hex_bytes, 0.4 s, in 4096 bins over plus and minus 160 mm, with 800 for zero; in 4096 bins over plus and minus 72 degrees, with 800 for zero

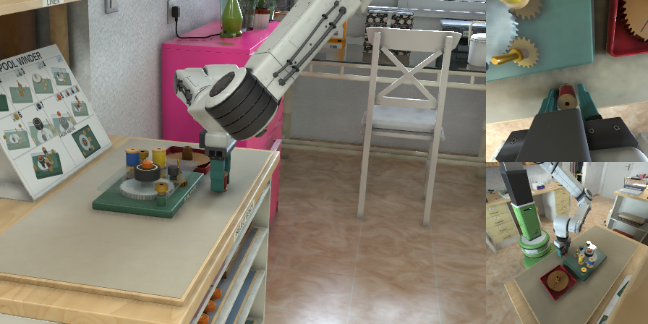R -32 523 1425, 0 100 0, 21 0 98, 41. Base. Camera 554, 1 32 95, 100 -3 0

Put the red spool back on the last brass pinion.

800800800800800800FE1800800800
